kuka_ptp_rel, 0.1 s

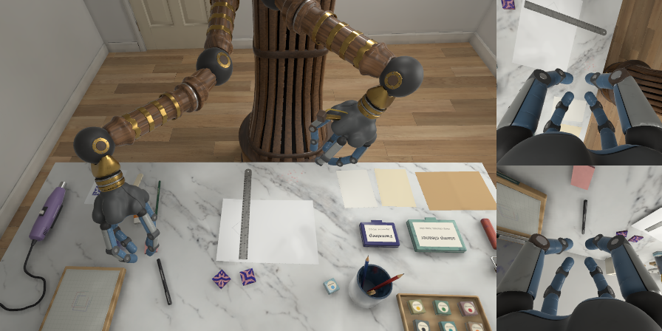R joints -1 63 49 52 -15 -83 -109, 989 -432 144, 50 21 -84, 19 92 34, 40, tips 0 -30 179, 29 0 179, 0 29 179, -29 0 179. L joints -51 90 97 93 -72 -101 19, 725 49 203, -2 -42 -91, -48 -79 38, 40, tips 0 30 179, 30 0 179, 0 -30 179, -30 0 179. Torso joints 287. Camera 1258 -102 852, -60 -7 -80, -5 100 -6

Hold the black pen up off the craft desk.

R: PTP_REL {A1 0.01, A2 -0.08, A3 -0.21, A4 0.08, A5 0.17, A6 -0.06, A7 0.11}
R: GRIP(40.1)
L: PTP_REL {A1 -0.04, A2 -0.03, A3 -0.05, A4 0.01, A5 0.05, A6 -0.04, A7 0.04}
L: GRIP(40.4)
SET_torso({t1 -7.9})
